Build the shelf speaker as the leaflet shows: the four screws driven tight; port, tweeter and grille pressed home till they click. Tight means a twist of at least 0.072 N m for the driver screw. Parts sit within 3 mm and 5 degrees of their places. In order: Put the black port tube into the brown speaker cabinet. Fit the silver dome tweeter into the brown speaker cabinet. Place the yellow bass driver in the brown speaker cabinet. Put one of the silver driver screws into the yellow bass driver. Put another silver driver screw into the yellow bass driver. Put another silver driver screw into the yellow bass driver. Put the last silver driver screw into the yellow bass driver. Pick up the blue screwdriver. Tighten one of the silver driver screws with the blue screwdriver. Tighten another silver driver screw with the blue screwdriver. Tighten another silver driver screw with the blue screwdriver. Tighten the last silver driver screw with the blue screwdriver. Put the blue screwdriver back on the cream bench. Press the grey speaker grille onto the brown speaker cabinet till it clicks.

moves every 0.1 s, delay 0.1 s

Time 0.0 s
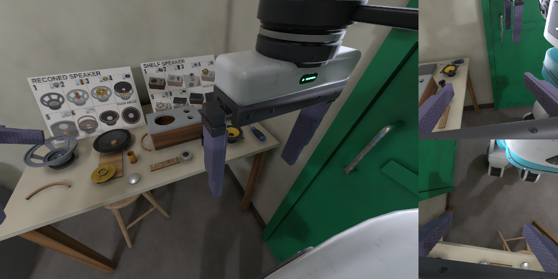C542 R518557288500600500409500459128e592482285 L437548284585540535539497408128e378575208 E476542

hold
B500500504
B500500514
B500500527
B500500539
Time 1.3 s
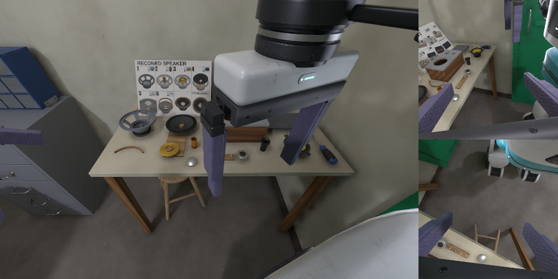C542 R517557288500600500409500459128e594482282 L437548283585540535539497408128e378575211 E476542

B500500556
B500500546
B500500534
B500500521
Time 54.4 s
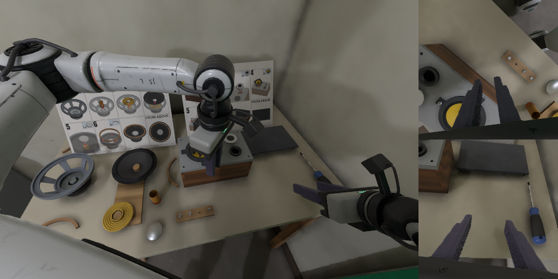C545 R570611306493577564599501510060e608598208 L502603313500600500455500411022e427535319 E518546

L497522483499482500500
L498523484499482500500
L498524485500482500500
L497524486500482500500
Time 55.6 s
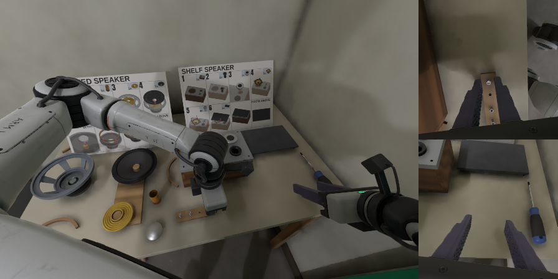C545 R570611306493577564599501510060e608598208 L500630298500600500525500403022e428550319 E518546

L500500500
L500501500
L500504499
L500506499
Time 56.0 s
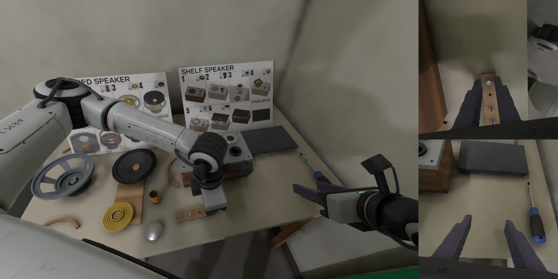C545 R570611306493577564599501510060e608598208 L500631298500600500525500403022e428550319 E518546

L500506500
L500504500
L500502499
hold
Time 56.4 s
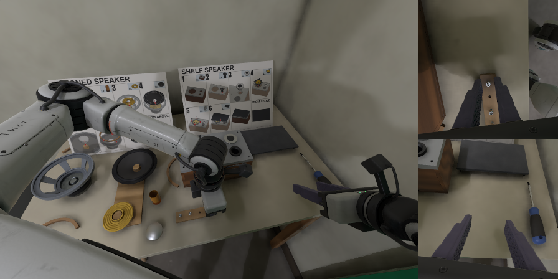C545 R570611306493577564599501510060e608598208 L500633298500600500525500403022e429551319 E518546

L500500500
L500500500500500500478
hold
hold
hold
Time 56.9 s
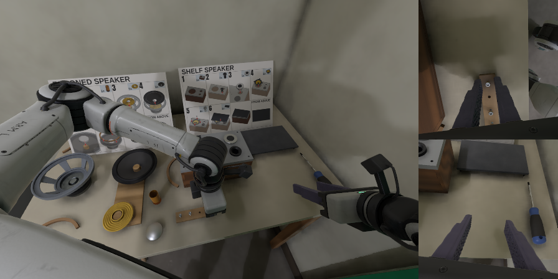C545 R570611306493577564599501510060e608598208 L500633298500600500525500403021e429551319 E518546

hold
hold
L500499500
L500491501500498500500
L500483502500495500500
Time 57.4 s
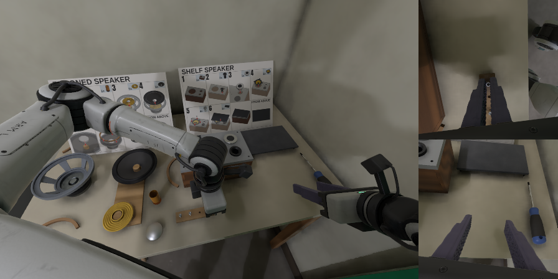C545 R570611306493577564599501510060e608598208 L500633298500600500526500403008e429551319 E518546

L499477505500489501500
L498472508500484501500
L498471510500482500500
L498472511500482500500
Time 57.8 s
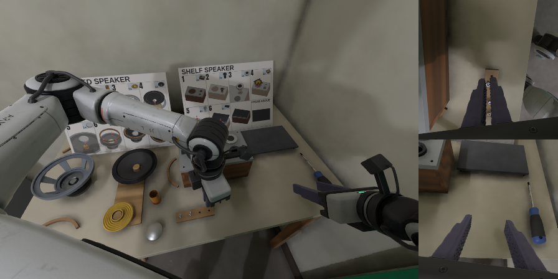C545 R570611306493577564599501510060e608598208 L499621301500600500543500410008e427547319 E518546

L498472512500482500500
L498473513500482500500
L497474515500482500500
L496476518500482501500
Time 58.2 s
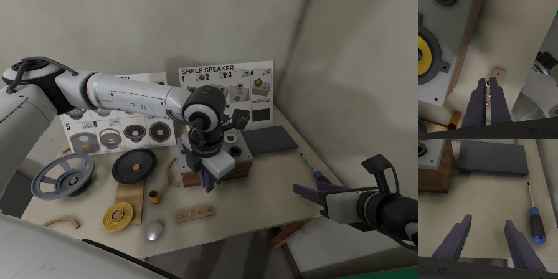C545 R570611306493577564599501510060e608598208 L498609306500600500567500425008e424541319 E518546

L497480522500483501500
L496484525500483500500e495489498
L495488527500482500500
L495492528501482500500
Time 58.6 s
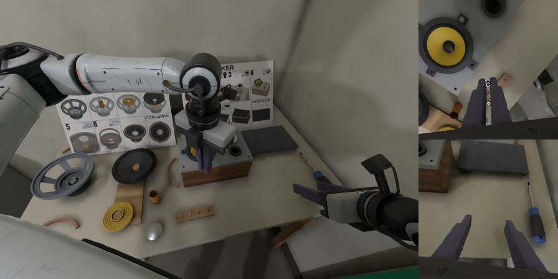C545 R570611306493577564599501510060e608597208 L496601316500600499584500446008e422536318 E518546

L495497529501482500500
L495499530501482500500
L495500531500482500500
L495500530500482500500
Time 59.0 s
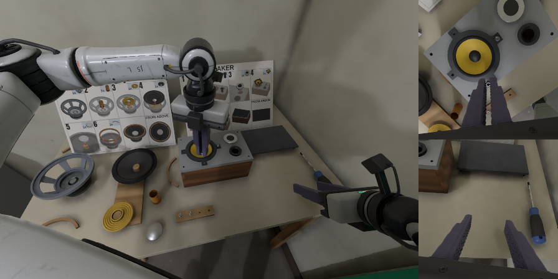C545 R570611306493577564599501510060e608598208 L494599329500600500596500471008e420535318 E518546

L495500530501482500500
L495500530501483500500
L495501530501483500500
L495502530501482500500
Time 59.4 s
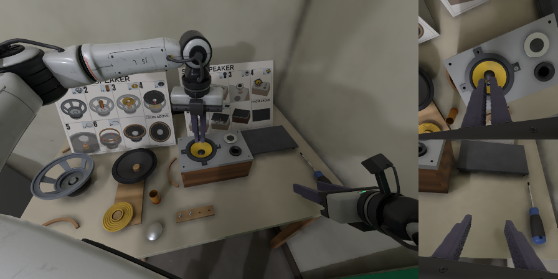C545 R570611306493577564599501510060e608598208 L492599343500600499600500498008e421535318 E518546

L495504528500482500500
L496507525500484500500
L498510516501487500500
L499511507501491500500
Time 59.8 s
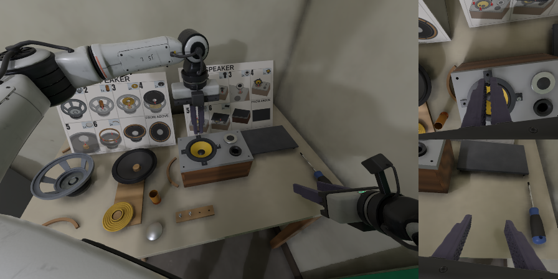C545 R570611306493577564599501510060e608598208 L490601354500600499597500524008e423536318 E518546

L500508501501495500500
hold
hold
hold
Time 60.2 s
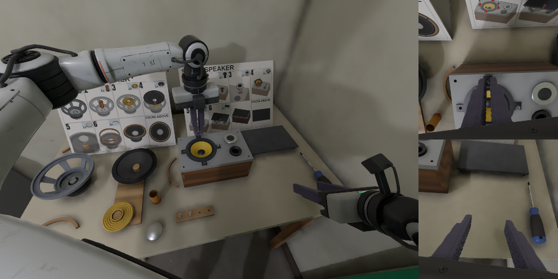C545 R570611306493577564599501510060e608598208 L490604355500600500595500531008e424538319 E518546

L499501500
L499502501
L500504500
L500505500
L500505500
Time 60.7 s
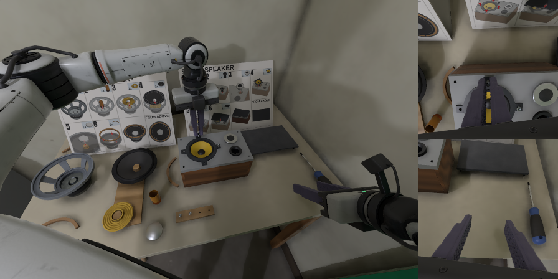C545 R570611306493577564599501510060e608598208 L490606355500600500595500531008e424538319 E518546

L500504500
L500504500
L500504500
L500503500
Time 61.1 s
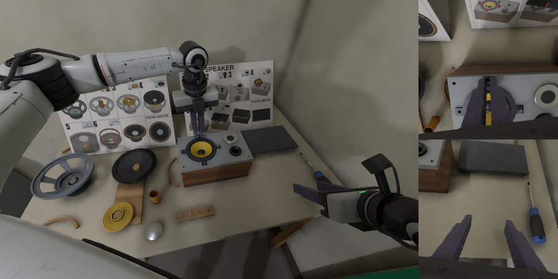C545 R570611306493577564599501510060e608598208 L490607355500600500595500531008e424539319 E518546

hold
hold
L500500500500523500500
L500500500500546500500
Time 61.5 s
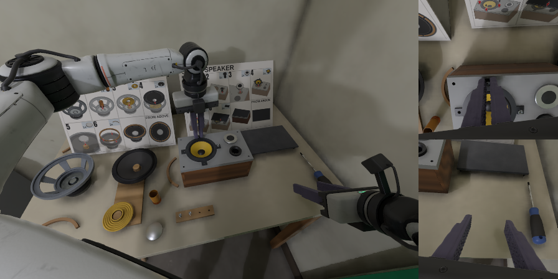C545 R570611306493577564599501510060e608598208 L490608355500600500597500526008e424539319 E518546

L500500500500553500500e500498500
L500500500500553500500
L500501500500553500500
L500501500500553500500
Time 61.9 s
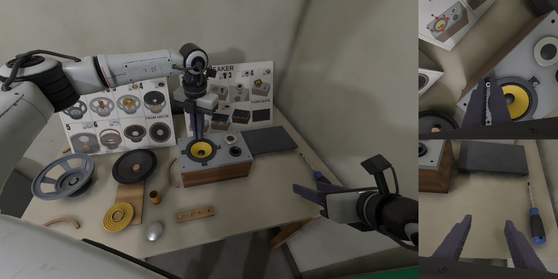C545 R570612306493577564599501510060e608598207 L490608355500600500586500448008e424540319 E518546

L500500500500553500500
L500500500500554500500
L500500500500554500500
L500500500500553500500
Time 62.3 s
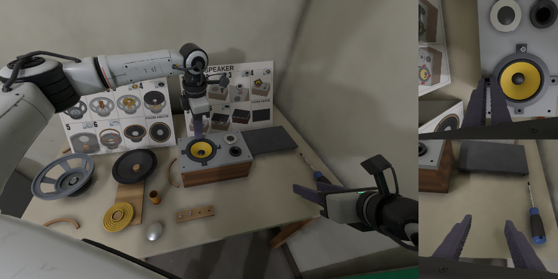C545 R570612306493577564599501510060e608598207 L490608355500600500521500402008e424540319 E518546

L500500500500553500500
L500500500500554500500
L500500500500554500500e500497501
L500500500500550500515
